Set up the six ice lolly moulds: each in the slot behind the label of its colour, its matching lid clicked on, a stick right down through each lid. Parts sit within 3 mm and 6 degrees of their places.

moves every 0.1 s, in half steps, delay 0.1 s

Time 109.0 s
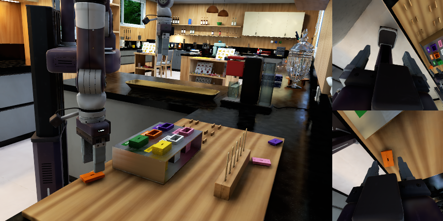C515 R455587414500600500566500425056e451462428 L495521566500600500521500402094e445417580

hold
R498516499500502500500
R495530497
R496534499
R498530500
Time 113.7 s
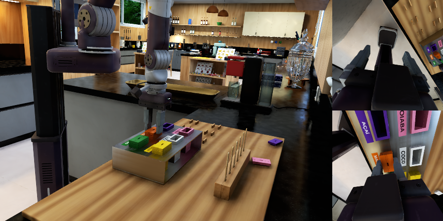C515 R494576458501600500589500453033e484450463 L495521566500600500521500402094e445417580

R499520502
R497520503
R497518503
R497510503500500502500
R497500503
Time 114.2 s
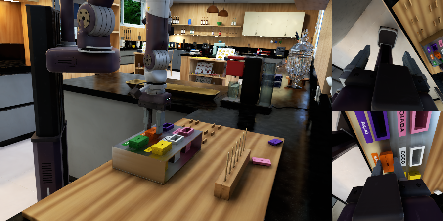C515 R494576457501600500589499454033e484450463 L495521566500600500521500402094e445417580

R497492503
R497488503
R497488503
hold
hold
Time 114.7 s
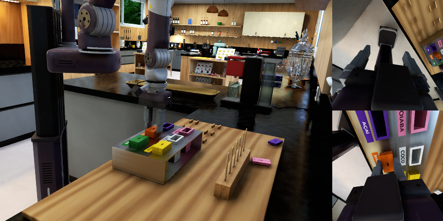C515 R494574458501600500589499454033e485448463 L496521566500600500521500402094e445417580

hold
hold
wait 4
R495504503
R495510503
hold
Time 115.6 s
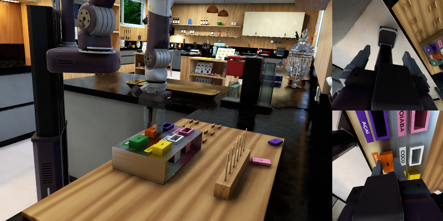C515 R494576457501600500589499454033e484449463 L496521566500600500521501402094e445417580

R495502503
hold
hold
R495500503500500502523
hold
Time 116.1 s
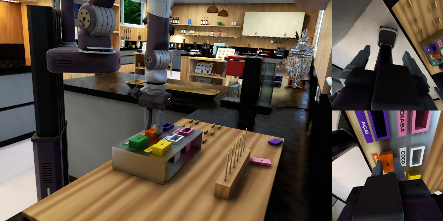C515 R494576458500600500589500454056e485450463 L496521566500600500521500402094e445417580

hold
R499498502
R499490502
R499474502
R498464500
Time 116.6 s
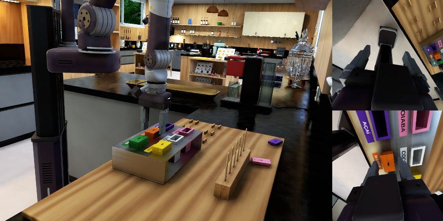C515 R494574458500600500589500454056e486447463 L496521566500600500521501402094e445417580

R496464501
R497474503
R499488502
hold
hold
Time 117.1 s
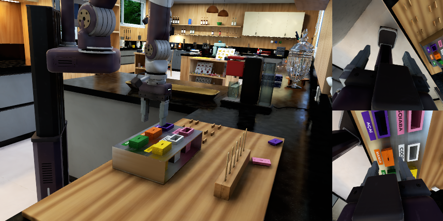C515 R494568458500600500589500454056e486442463 L496521566500600500521500402094e445417580

hold
B498498503
B493493512
B485486526
B477478539
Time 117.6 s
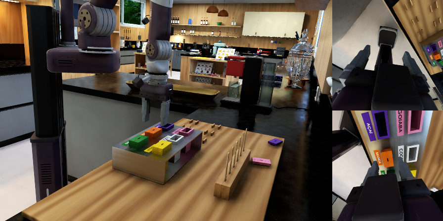C515 R495568458500600500590500457056e486442462 L493521566499600500525500403094e441417577

B470470550
B465464560
B461460568
B458457572
B457456575
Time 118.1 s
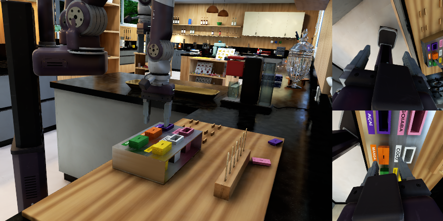C515 R497568454500600500598500479056e488442456 L470521559500600500546500411094e418417559

B457456575
B459458572
B462461566
B466466558
B472472548
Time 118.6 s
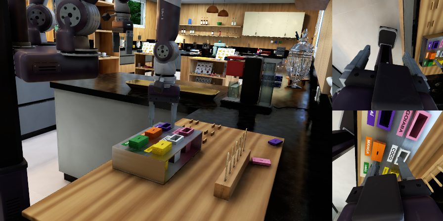C515 R501569451500600500600500505056e492442452 L448520545500600500568501426094e398417533

B479479536
B486487522
B494495510
hold
hold
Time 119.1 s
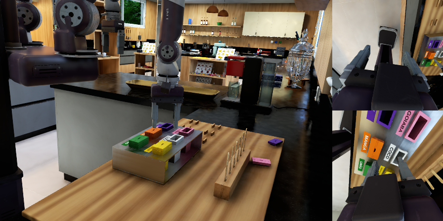C515 R503568451500600500599500512056e493442451 L443520541500600500573500432094e393417524

hold
hold
hold
hold
hold
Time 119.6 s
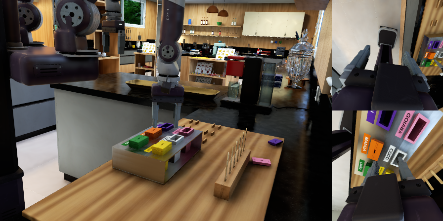C515 R503569451500600500599500512056e494442451 L443521541499600500573501432094e394417524

hold
R499486488
R501476469
R506480437500498500500
R507488408500496500500
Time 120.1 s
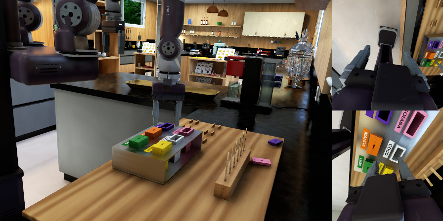C515 R505565441500600500599500513056e493439444 L443521542500600500573500432094e394417524

R508496391500496500500
R511500387500496500500
R513504386500494500500
R511506387498494499500
R511506389498494499500
